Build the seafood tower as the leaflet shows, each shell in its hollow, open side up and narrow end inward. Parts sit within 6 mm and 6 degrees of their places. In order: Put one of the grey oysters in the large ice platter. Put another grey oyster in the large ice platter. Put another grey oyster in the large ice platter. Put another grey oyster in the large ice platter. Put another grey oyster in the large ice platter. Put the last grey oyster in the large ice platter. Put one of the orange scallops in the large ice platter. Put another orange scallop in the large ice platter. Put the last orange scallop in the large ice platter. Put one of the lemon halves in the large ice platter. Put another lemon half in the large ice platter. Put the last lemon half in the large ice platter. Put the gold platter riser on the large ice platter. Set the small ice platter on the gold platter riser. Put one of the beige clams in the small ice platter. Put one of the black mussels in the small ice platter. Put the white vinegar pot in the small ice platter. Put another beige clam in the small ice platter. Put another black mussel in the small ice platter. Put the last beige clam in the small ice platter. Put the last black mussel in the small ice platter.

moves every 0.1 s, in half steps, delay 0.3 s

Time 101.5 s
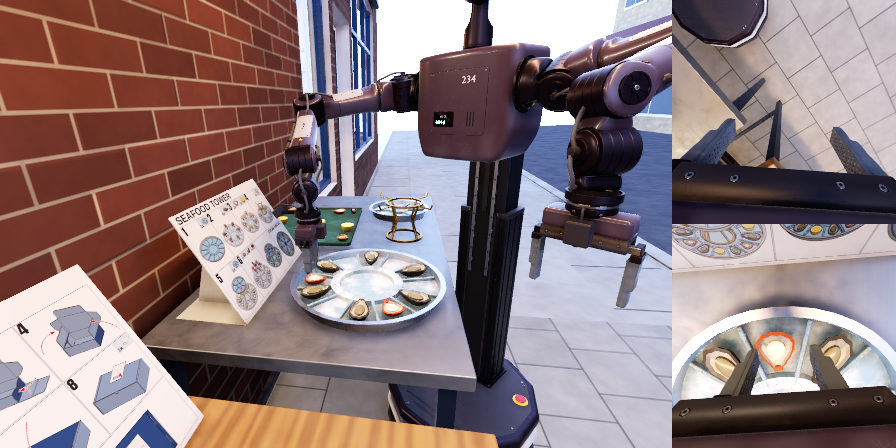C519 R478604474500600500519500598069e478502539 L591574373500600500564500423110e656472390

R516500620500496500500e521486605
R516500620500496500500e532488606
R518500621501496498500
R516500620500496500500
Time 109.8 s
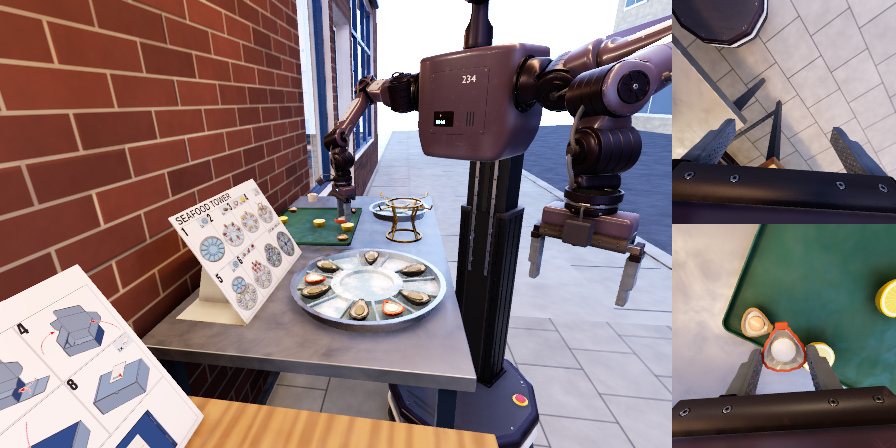C519 R503603553500600499456501590050e525490611 L591574373500600500564500423110e655472389

R551498387500480500500
R559500391500480500500
R562500392500480500500e394540341
R566498394498480499500
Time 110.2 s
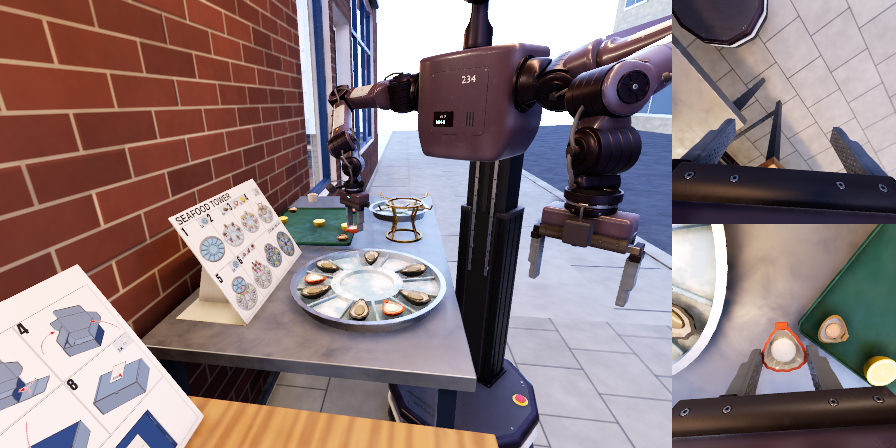C519 R515603525500600500441500581050e498499593 L591574373500600500564500423110e656472390

R569498397498480499500
R571498407500482500500
R565500418500486500500e492518339
R552510436500488500500e501502372
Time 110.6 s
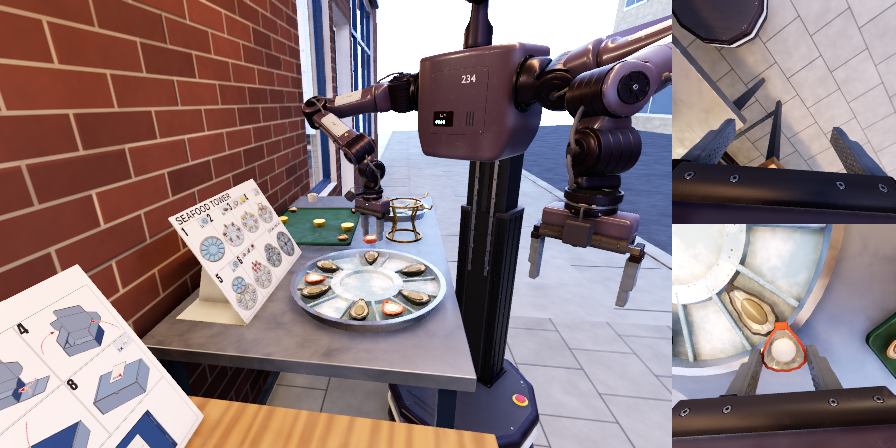C519 R527603504500600499430501572050e481508556 L591574373500600500564500423110e656472390

R536522457498490499500e512508419
R518536480
R504544497
R500538504
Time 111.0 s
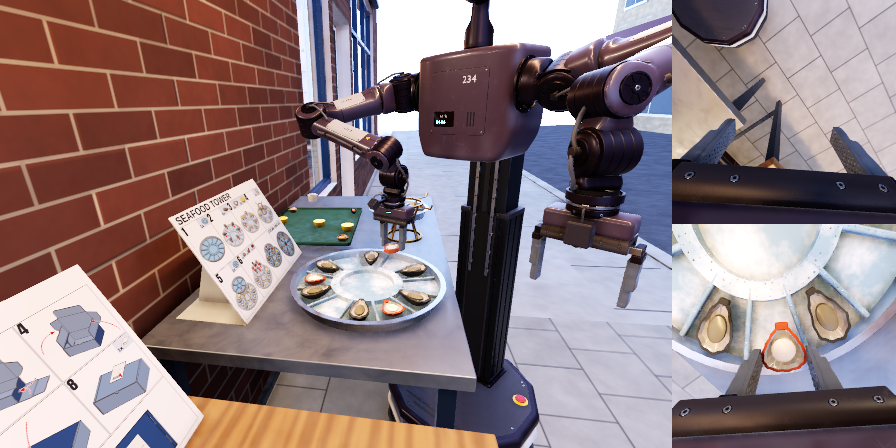C519 R539606488500600499424500565050e481511528 L591574373500600500564500423110e656472390

R501526503500500500510
R502512501500500500508
hold
hold
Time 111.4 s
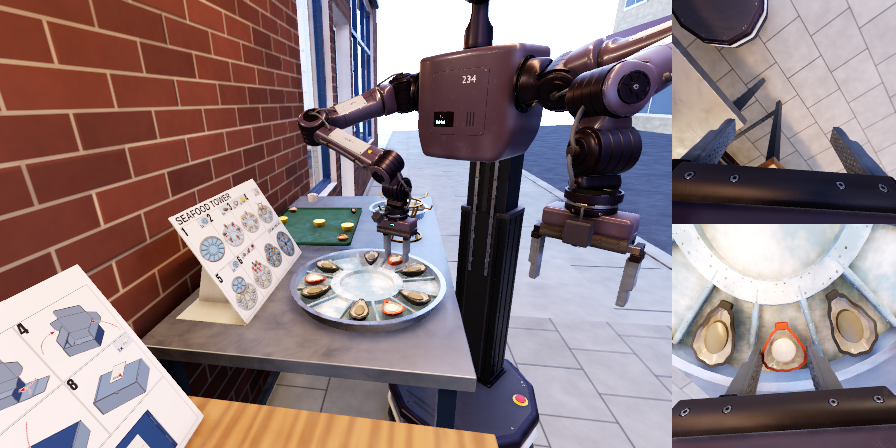C519 R539614489500600499424501565050e482516528 L591574373500600500564500423110e656472390

hold
hold
hold
hold
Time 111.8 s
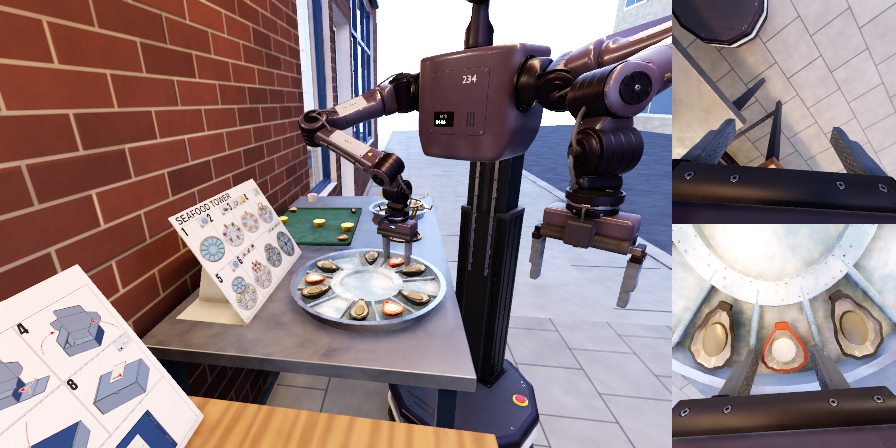C519 R539614488501600499424501565058e482516528 L591574373500600500564500423110e656472390

hold
hold
R498500504
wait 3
R499486502
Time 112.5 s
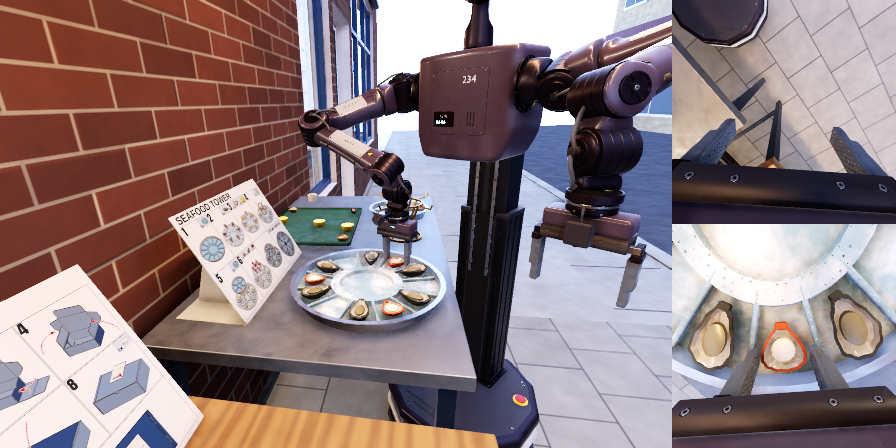C519 R539614489501600499424501565058e482516528 L591574373500600500564500423110e656472390

R498472504502500501510
R496458509501504503500
R490452515499508502500
R475464535500518500500
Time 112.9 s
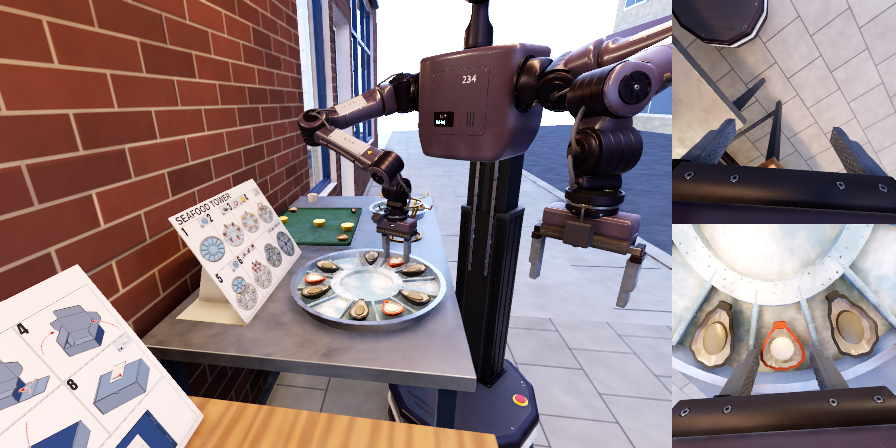C519 R539611489500600500424500565058e482515528 L591574373500600500564500423110e656472390

R461482554500530500500
R447494574500542500500
R436500587500550500500e508468646
R436500598500556500500
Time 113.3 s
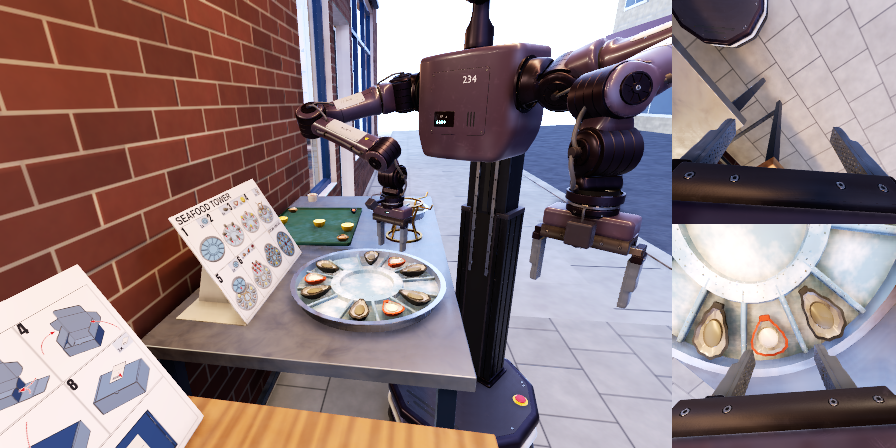C519 R533603496499600500434500575068e479509539 L591574373500600500564500423110e656472390

R441498605500558500500
R446500609500560500500
R450500614500560500500
R456500616502560501500
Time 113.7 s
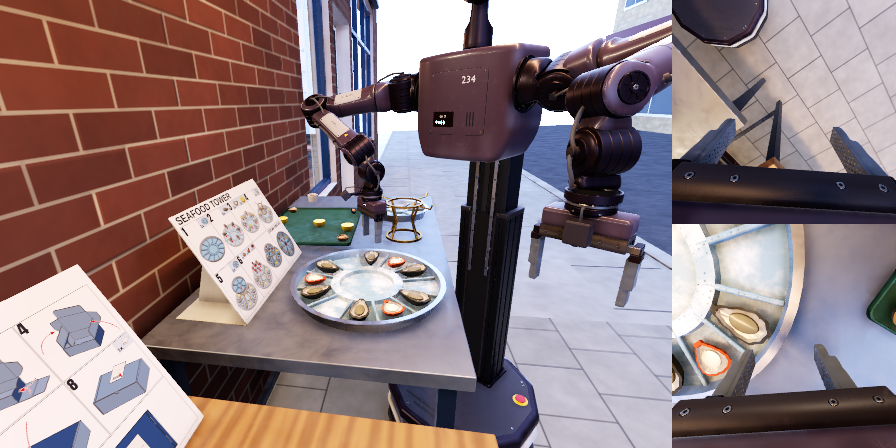C519 R519603516500600500470500595068e486502575 L591574373500600500564500423110e656472390

R460500616502560501500
R469500616500558500500e630468581
R476500615500556500500e625472559
R484498603500550500500e602480537
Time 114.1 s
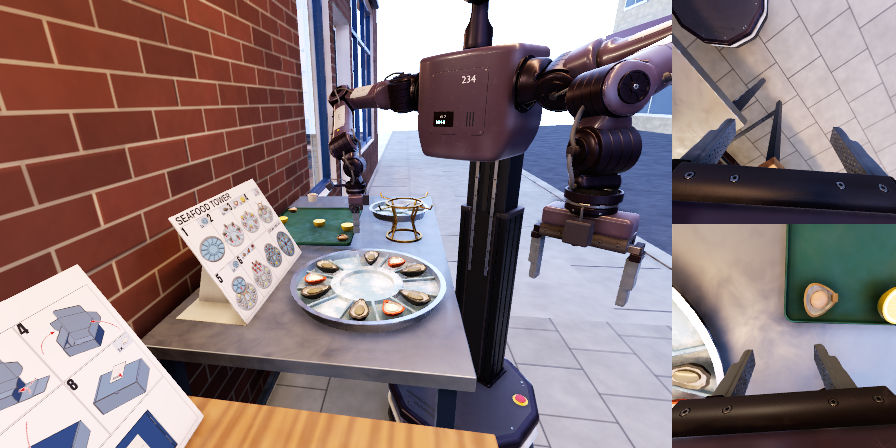C519 R508603545500600500522500598068e513494605 L591574373500600500564500423110e656472390

R490498591500542500500e583480522
R493500572502534501500e558486512
R494500555502526501500
R496500536500518500500
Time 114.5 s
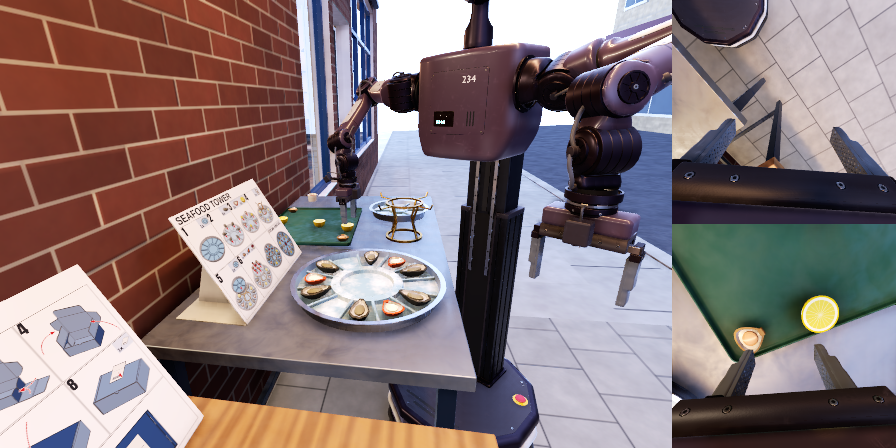C519 R505603564500600500552500585068e537489614 L591574373500600500564500423110e656472390

R500500522500510500500
R501498512
hold
hold
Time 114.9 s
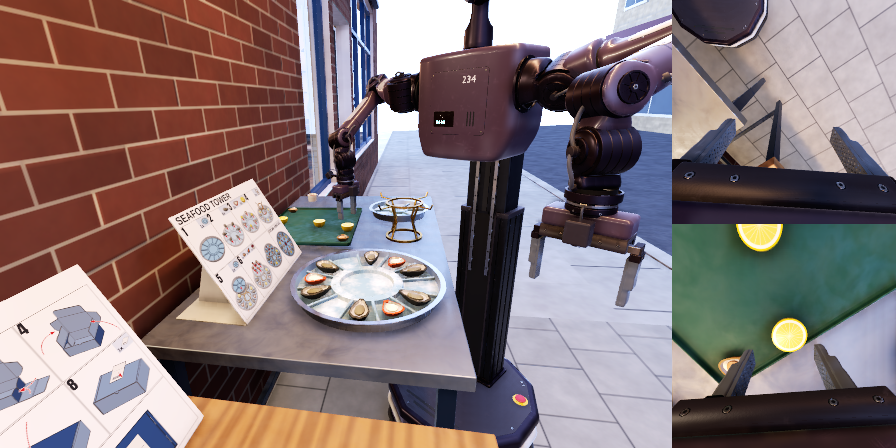C519 R504603573500600500564500577068e544487615 L591574373500600500564500423110e655472389

hold
hold
R501512503
R499528506
R498544508
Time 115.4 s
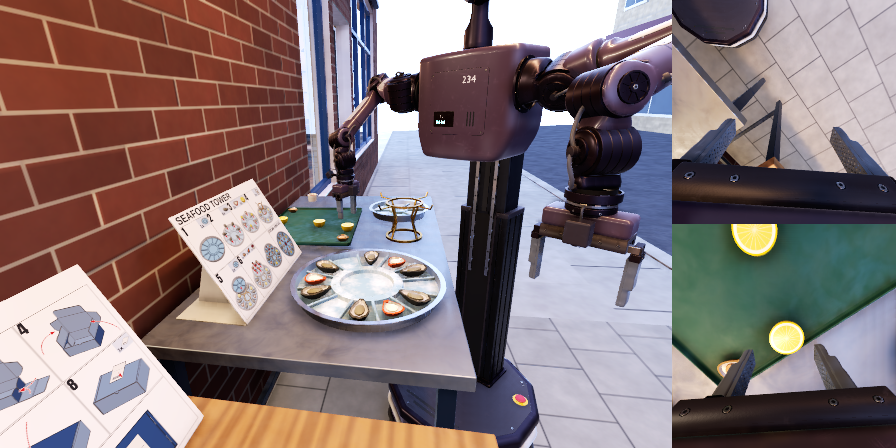C519 R504604573500600500564499577068e544487615 L591574373500600500564500423110e655472389

R501552507499502502500e469518496
R502542505e471514495
R501526503e474502494
R502512501e484504497
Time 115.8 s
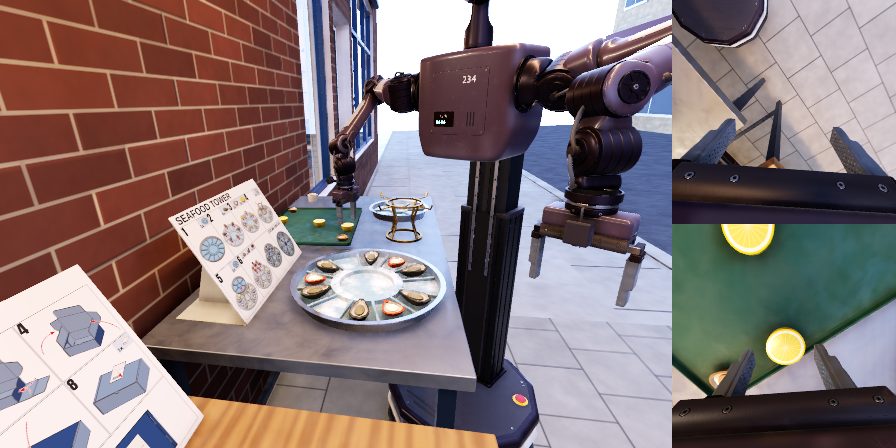C519 R504612574500600500565500576068e538489615 L591574373500600500564500423110e655472389

hold
R502498501
R502498501500500500475
R502498501
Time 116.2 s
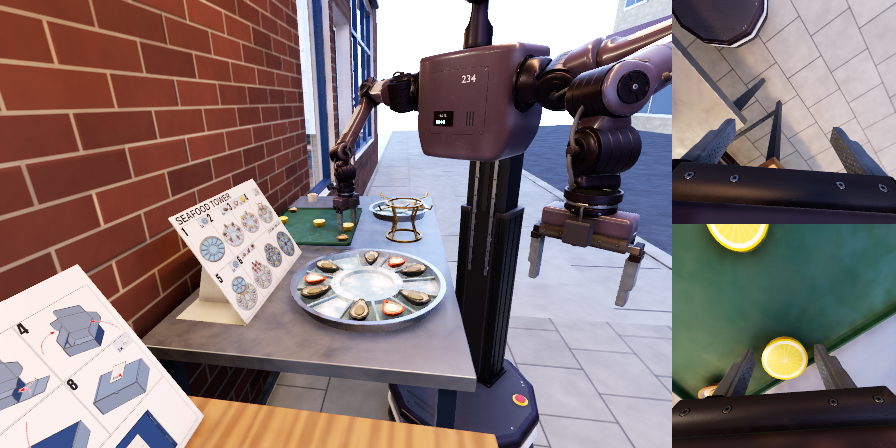C519 R504616575500600500565500576068e535490614 L591574373500600500564500423110e655472389

hold
hold
hold
hold
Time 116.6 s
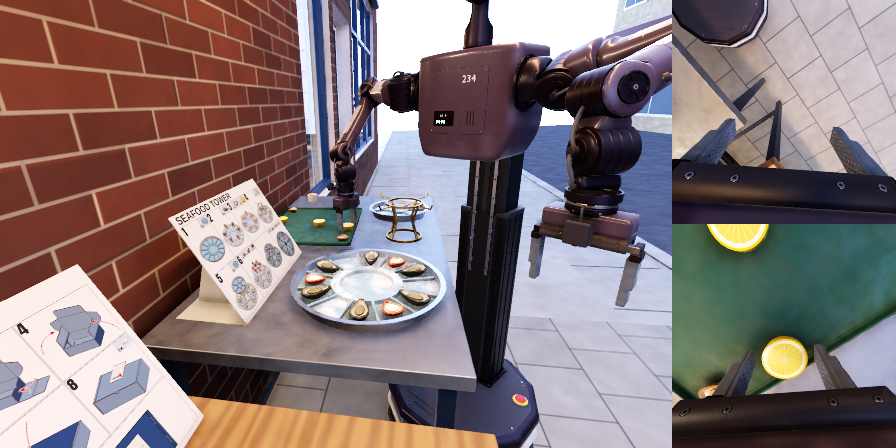C519 R504616575500600500565500576054e535490614 L591574373500600500564500423110e655472389

hold
R502492501
R502482501
R502466501
R502454501
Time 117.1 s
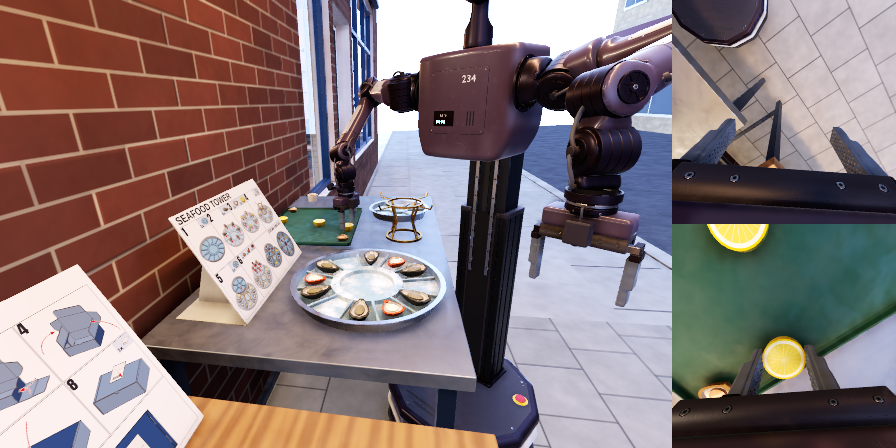C519 R504615575500600500565500576047e535490614 L591574373500600500564500423110e655472389

R502454501
R502460501
R500470500e523498502
R500482500e513500502
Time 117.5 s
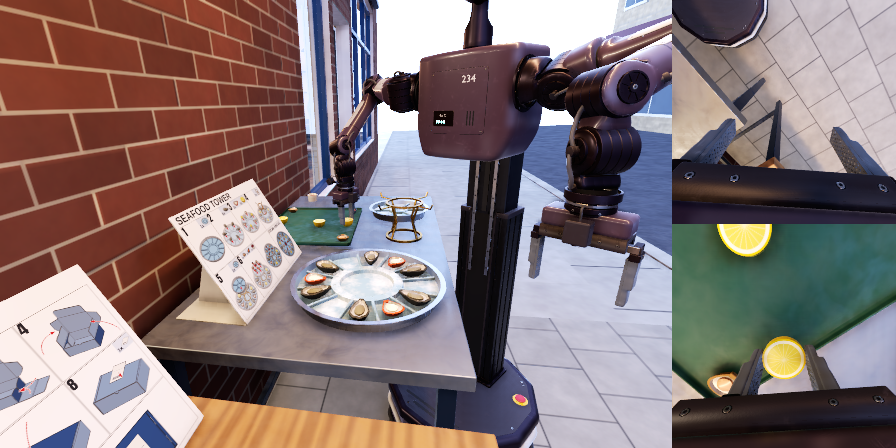C519 R504607575500600500565500576047e541486615 L591574373500600500564500423110e655472389

R502492501
hold
hold
hold
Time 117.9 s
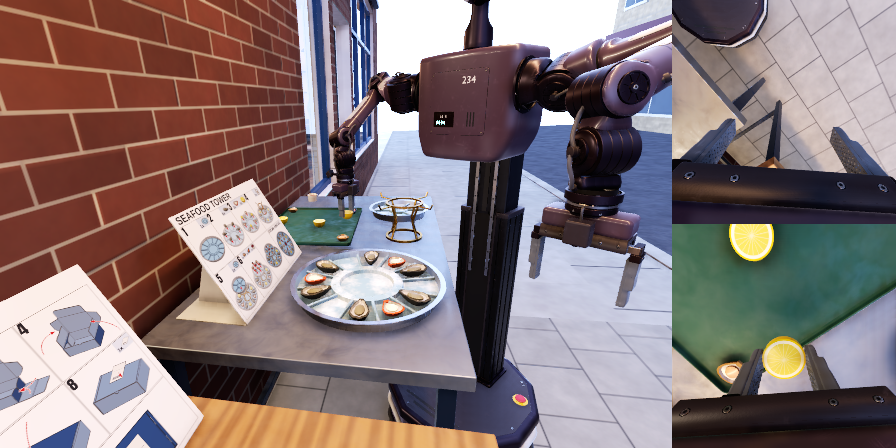C519 R504602575500600500565500576047e545485615 L591574373500600500564500423110e655472389

R502498490498498499500
R504496478498494499500
R508494455500490500500
R510492432500486500500
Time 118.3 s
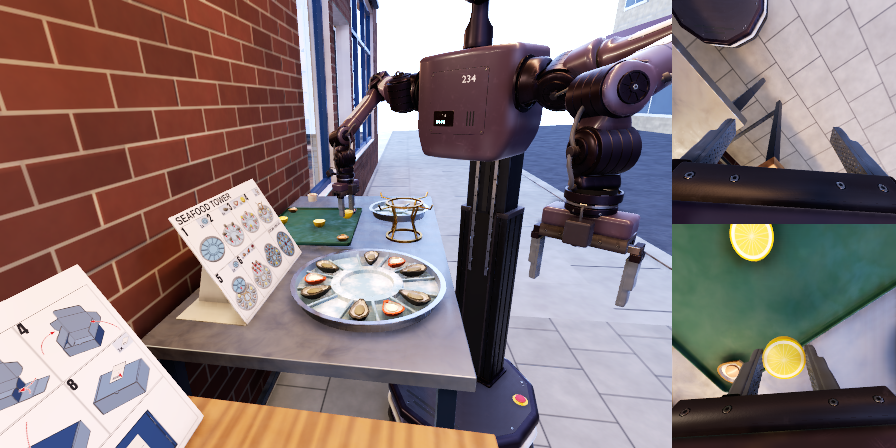C519 R504602574500600500564500577047e544485615 L591574373500600500564500423110e655472389

R514490409500482500500e433528488
R517490393500480500500
R523492387500478500500
R525496386498476499500
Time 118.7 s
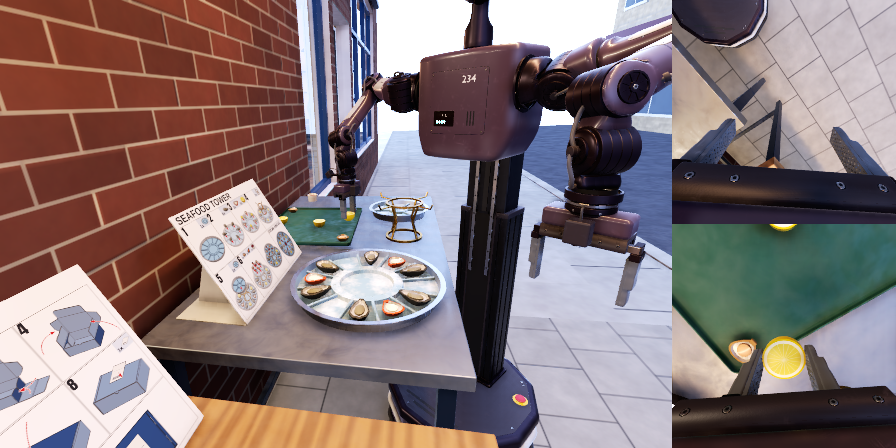C519 R506601559500600500556500583047e534488614 L591574373500600500564500423110e655472389

R528500385498476499500
R532500387500476500500
R536500387500476500500
R541502386498476499500e395528344
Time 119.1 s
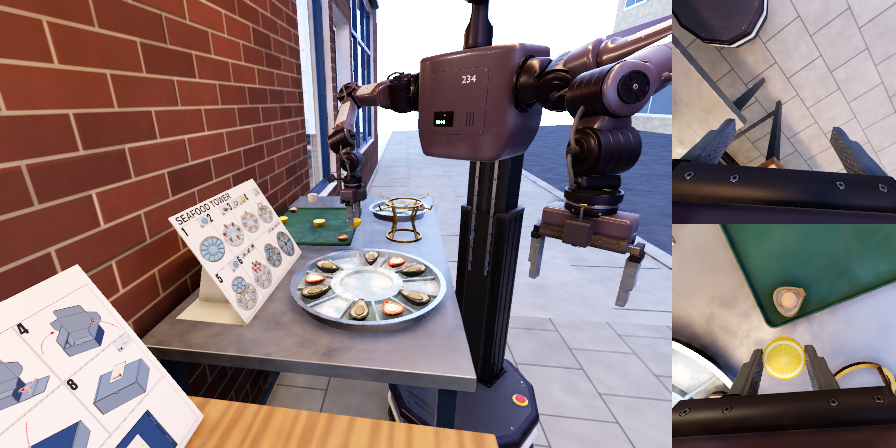C519 R512600530500600500538500592047e506496600 L591574373500600500564500423110e655472389

R542502387498476499500e420524333
R543500390500474500500
R551502393500474500500
R552502394499476502500e488518339
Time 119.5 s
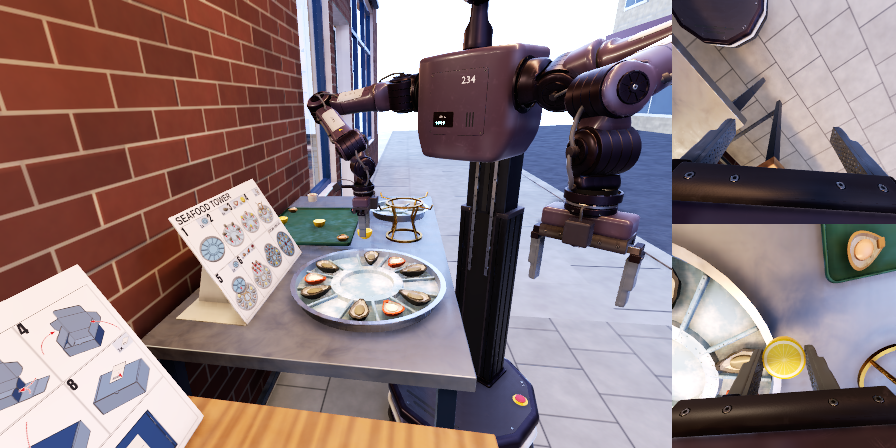C519 R520601505501600500521500598047e483503567 L591574373500600500564500423110e656472390

R554502395498476499500e507498342
R555502393498476499500e521494353
R558500397498476499500e535484362
R560500402498476499500e544482375
